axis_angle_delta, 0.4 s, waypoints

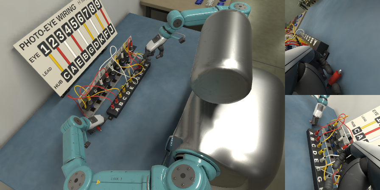R 388 -319 193, 1 0 -100, 70 72 1, 14, tips 18 27 107, 17 67 108, 6 44 74. L 515 67 1, 20 -6 -98, 29 96 0, 14, tips 17 -27 107, 18 -67 108, 6 -43 74. Base. Camera 101 389 909, 27 -54 -80, -90 -44 0

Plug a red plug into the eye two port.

right position: 0.0 0.0 0.0; thumb: 0.0 0.0 0.0; index: 0.0 -0.1 0.0; middle: 0.0 0.0 0.0
left position: 0.0 0.0 -0.2; rotation: 0.34 -0.81 0.47 0.2; gripper: 1.0; thumb: 0.0 -0.3 0.0; index: 0.0 0.3 0.0; middle: 0.0 0.0 0.0
base: 0.0 0.0 0.0
